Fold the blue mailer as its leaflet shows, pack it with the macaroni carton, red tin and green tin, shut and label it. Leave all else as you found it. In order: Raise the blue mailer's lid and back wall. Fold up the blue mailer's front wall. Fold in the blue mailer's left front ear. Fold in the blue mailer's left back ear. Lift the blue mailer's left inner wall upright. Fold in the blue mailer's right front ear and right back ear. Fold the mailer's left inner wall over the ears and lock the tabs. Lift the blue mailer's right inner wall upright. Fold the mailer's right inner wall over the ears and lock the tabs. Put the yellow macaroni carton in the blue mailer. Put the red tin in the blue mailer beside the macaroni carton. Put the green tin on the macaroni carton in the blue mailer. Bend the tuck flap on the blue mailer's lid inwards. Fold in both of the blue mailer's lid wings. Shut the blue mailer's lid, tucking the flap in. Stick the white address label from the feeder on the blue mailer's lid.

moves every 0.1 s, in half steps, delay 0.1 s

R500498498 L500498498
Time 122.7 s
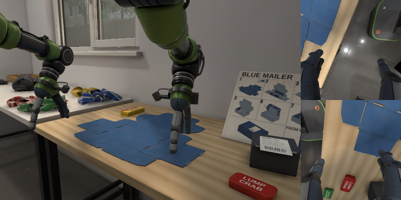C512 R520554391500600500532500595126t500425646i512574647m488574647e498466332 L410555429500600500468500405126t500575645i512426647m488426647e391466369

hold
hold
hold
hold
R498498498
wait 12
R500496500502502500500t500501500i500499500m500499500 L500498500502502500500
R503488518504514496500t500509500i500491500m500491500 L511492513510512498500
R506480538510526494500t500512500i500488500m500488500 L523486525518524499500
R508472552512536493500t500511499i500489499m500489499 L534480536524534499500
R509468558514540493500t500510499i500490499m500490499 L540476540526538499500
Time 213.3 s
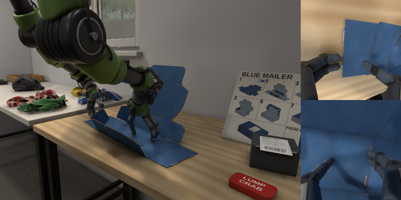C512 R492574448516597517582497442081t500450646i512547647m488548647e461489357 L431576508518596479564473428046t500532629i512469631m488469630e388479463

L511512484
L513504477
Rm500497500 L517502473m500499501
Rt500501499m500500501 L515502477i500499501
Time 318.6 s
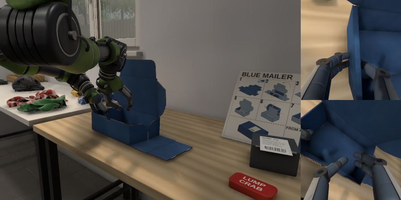C512 R473547451538584540593465487012t500485645i512514647m488514647e455490340 L446569482539591514564484425006t500515643i512491644m488492644e373490417

R498520534518518541500
R500520536518516543500
R500522534520514543500
R500520536520514545500
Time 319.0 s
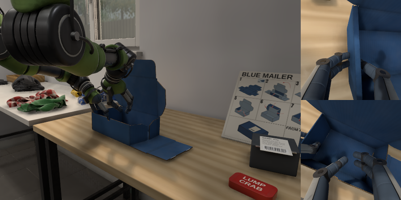C512 R472551457522587544596489474012t500485645i512514647m488514647e455490344 L446569482539591514564484425006t500515643i512491644m488492644e373490417

R500522536520514543500
R500522536520514543500
R500522534520514543500
R500522534520514543500
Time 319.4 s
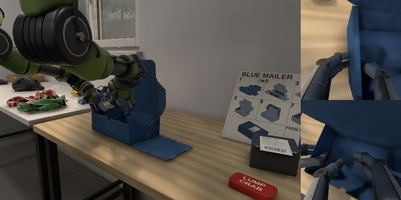C512 R471555463504585553593516467012t500485645i512514647m488514647e456490348 L446569482539591514564484425006t500515643i512491644m488492644e373490417

R500524534518514545500
R498524536518514545500
R498524536518514543500
R486530539516514537500
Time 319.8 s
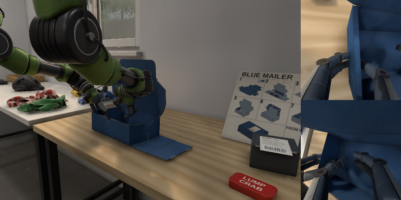C512 R471559469488578561583542463012t500485645i512514647m488514647e460489355 L446569482539591514564484425006t500515643i512491644m488492644e373490417

R470540547513510527500
R454548552
R444550554
R444546548
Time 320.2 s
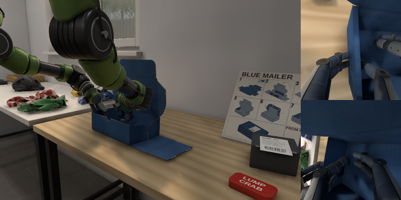C512 R466565478480571567573557462012t500485645i512514647m488514647e464487365 L446569482539591514564484425006t500515643i512491644m488492644e373490417

R452540538
R467534527
R483532513
R492524504
